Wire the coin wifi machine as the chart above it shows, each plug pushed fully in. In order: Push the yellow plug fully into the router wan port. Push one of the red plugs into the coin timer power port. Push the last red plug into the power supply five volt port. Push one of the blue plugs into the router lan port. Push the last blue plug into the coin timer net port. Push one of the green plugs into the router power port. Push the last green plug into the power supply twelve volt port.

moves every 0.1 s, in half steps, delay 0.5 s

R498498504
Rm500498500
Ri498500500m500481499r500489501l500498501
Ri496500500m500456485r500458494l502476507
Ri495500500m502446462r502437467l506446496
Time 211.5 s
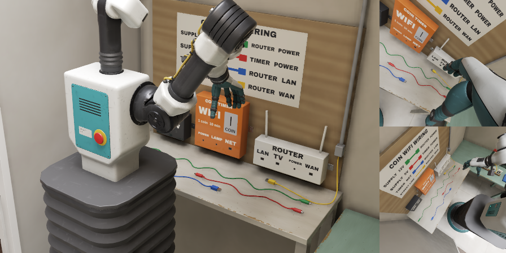C524 R531649613500600500556500583096t515488623i521606624m504606625r487607622l472604602e524561524

Rm502461457r503452448l507440467
Ri498500500m502484471l505464455
Rl501491467
Rm500499494l500501485
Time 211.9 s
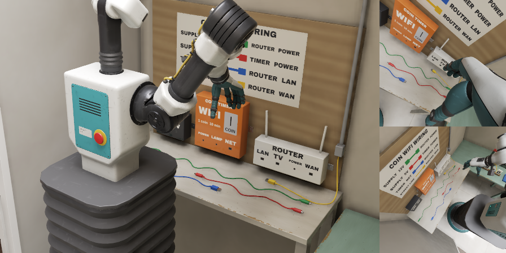C524 R531649613500600500556500583090t515488623i519605624m504582622r487588622l472596606e524562524

Rm500500495r500500498l500501496
R496498504r500500496l500501497
R494498506500502503500r500501497
R488500508503504509500r500500498
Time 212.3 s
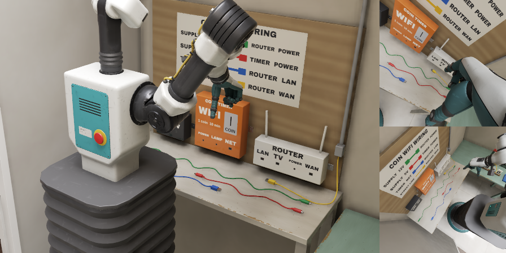C524 R531649613500600500556500583071t515488623i515605624m506544580r490540572l479537569e524562524

R483500511505504514500r500500499
R476500515507506521500
R470498518508510526500
R466498522509514533500
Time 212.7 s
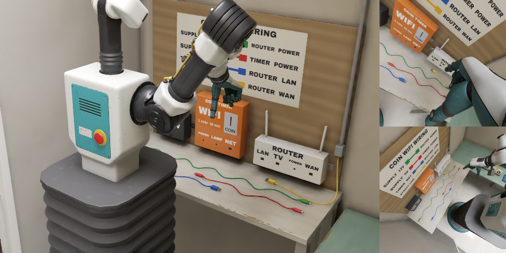C524 R531649613499600500557500583072t515488623i515606624m506543574r490540567l478539560e524561524

R460496524512516538500
R457490527512518544500
R454484530512520550500
R453480531513522557500
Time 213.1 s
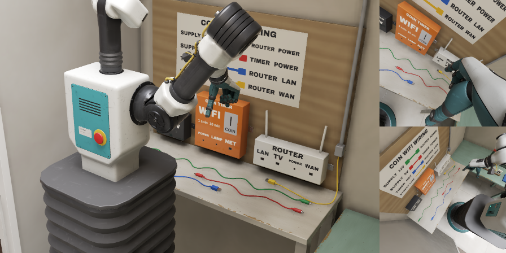C524 R526649615486599505560504580072t515488623i515606624m506543574r490540566l478539559e528564524

R452474534513524563500
R455466537512528568500
R462458539509530574500
R471450539507532579500
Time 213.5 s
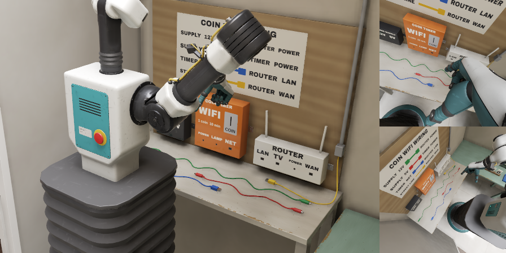C524 R517647620459590516566518573072t515488623i515606624m506543574r490540566l478539559e535569523

R481444541504534585500
R493442542502536589500
R508442540499538592500
R524442540495538599500
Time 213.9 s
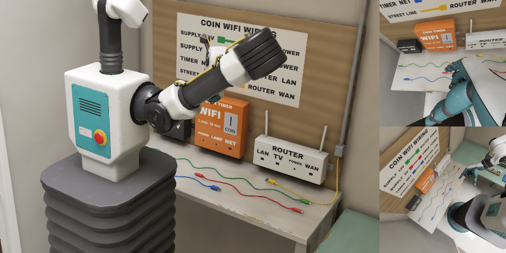C524 R507640627428560534565543562072t515488623i515606624m506543574r490540566l478539559e545579522

R542446538493538603500
R557456537490538609500
R573468533487536611500
R584484530483534613500
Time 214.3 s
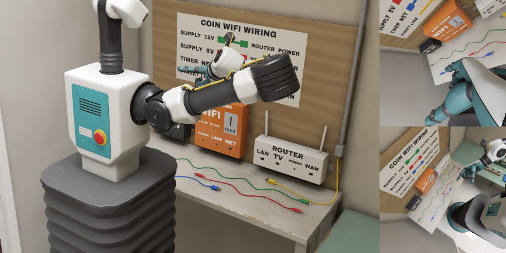C524 R505627636417509555541577549072t515488623i515606624m506543574r490540566l478539559e554594521

R594504526482532617500
R600526524480532618500
R603546518479532620500
R599564514477530618500
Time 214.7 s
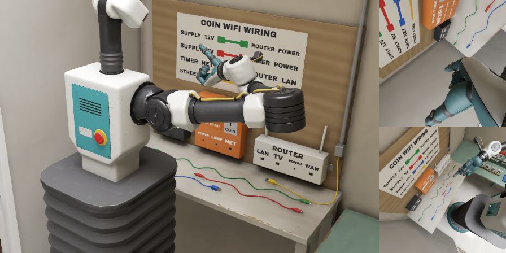C524 R518616643447460575486591538072t515488623i515606624m506543574r490540566l478539559e560615519

R593580508477532618500
R582592505477532615500
R571598499479534611500
R557596496480534604500
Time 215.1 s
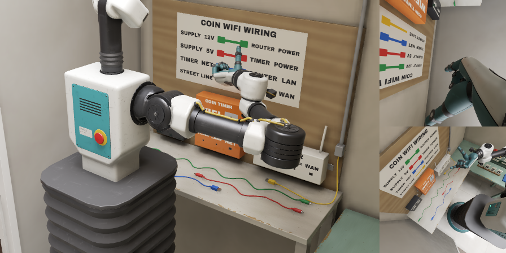C524 R541620647506452587429559537072t515488623i515606624m506543574r490540566l478539559e560638518

R545590493483534596500
R536584488488534589500
R529578487491536586500
R524574485495538582500
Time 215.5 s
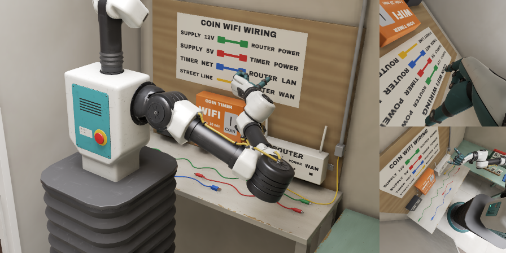C524 R559637647548485587413505549072t515488623i515606624m506543574r490540566l478539559e555654517

R519570485498538579500
R513568482500538575500
R509562480500540572500
R505560479502540572500
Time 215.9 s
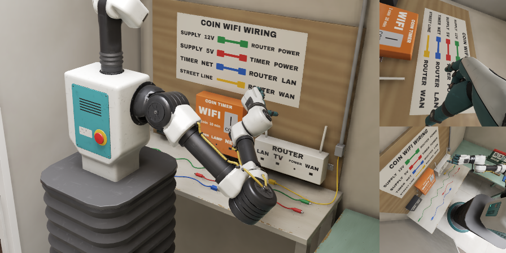C524 R570660643561536570445456571072t515488623i515606624m506543574r490540566l478539559e543675518

R500558480505542569500
R498556480505542564500
R493552481507542560500
R491546481507540557500
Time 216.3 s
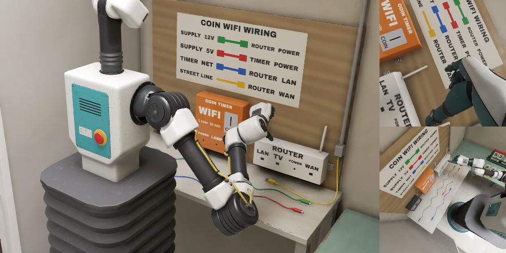C524 R573676638550568554496439579072t515488623i515606624m506543574r490540566l478539559e533687522

R489546483507540554500
R489542483509538550500
R488538484507536545500
R486534486506534541500
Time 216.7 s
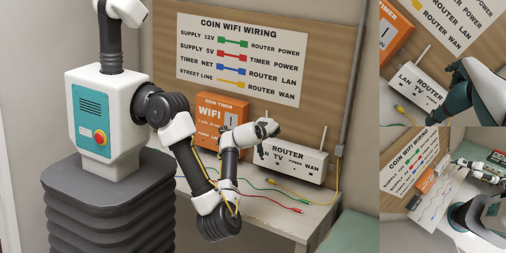C524 R572688633529584547546445570072t515488623i515606624m506543574r490540566l478539559e523696526

R485530487505532537500
R486528488505532534500
R486524488504528530500
R486520491505524526500
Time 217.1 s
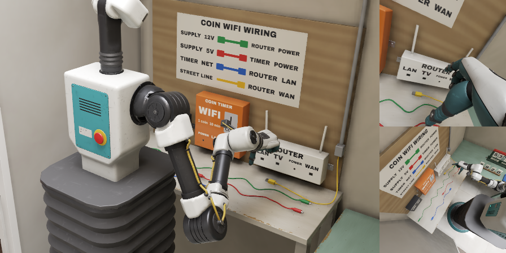C524 R569697629510588547579465550072t515488623i515606624m506543574r490540566l478539559e515701529

R487516493504520521500
R489514494502518517500
R493510496501514513500
R493508498500510511500
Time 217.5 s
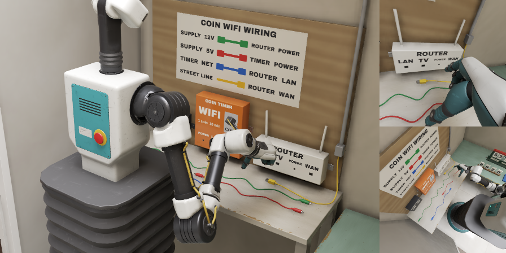C524 R566704626499587549594485530072t515488623i515606624m506543574r490540566l478539559e508704533

R494504500500508508500
hold
hold
hold
